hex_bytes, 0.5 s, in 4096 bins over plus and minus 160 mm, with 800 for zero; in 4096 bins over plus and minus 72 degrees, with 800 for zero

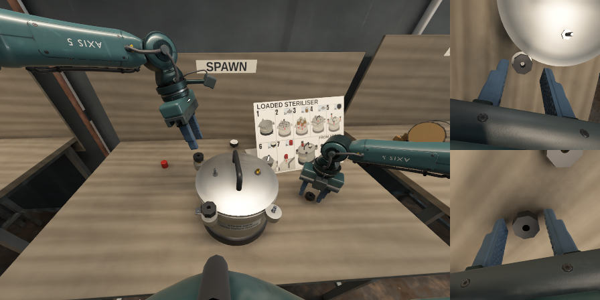R 305 453 330, 0 100 0, 85 0 -52, 47. L -81 229 348, 26 97 -3, -10 0 -100, 41. Base. Camera 476, 0 61 80, 100 0 0

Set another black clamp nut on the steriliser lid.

804805822800800800F0A800800800800800800A19800800800
